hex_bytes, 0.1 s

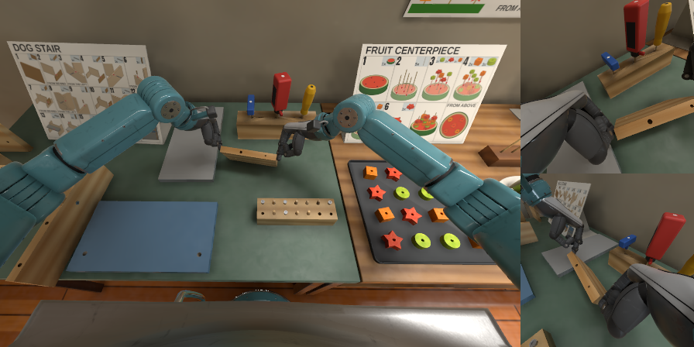R 57 465 367, -43 83 -36, -40 18 90, 0, tips 21 44 81, 17 48 124, 6 43 75. L -119 464 404, 29 92 -24, -2 -25 -97, 0, tips 21 -44 81, 17 -47 124, 6 -43 74. Base. Camera 1366, 0 83 56, 100 0 0

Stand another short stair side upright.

8038127CF8B188B857FFF8008008008008008008008008008127E47D47307D07B6FFF800800800800800800800800800800800800
